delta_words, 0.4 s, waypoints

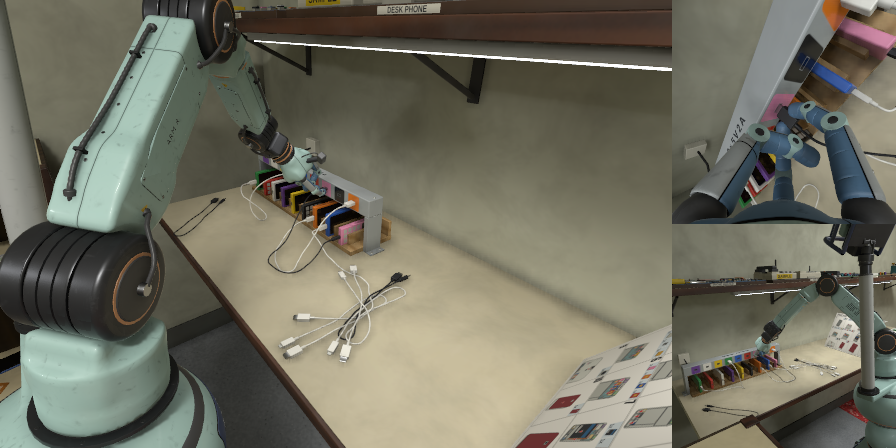R -42 398 987, 55 73 41, -59 69 -42, 23, tips 0 29 103, 14 6 148, -13 7 147. Base. Camera 536, 0 46 89, 100 -1 0

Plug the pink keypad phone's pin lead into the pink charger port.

R right 1 away 1 tipaway 1 open 17t500501500i508505500m488507499 B500500500
